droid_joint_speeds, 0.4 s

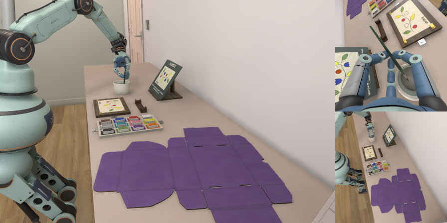R joints -44 53 73 -39 92 -59, 424 236 113, 0 -79 -62, -48 54 -69, 10, tips 0 -13 146, 10 6 145, -12 7 146. Torso joints 278. Base. Camera 237 -1127 418, 28 89 -35, 96 -30 0

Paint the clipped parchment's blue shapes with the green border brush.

[-0.04, -0.08, 0.18, 0.03, -0.06, 0.09, 1.00, 0.000, 0.000, 0.000, 0.000, 0.000, 0.000, 0.000, 0.000, 0.000, 0.000, 0.000, 0.000, 0.000]
